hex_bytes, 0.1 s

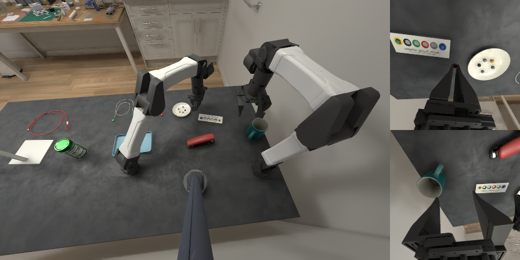R 236 456 347, 2 100 1, -100 2 3, 75. L 7 568 475, 5 100 5, -97 3 26, 8. Camera 629, 0 86 51, 100 0 0

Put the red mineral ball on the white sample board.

8007FF80080080080000082B7158188187E880CF02
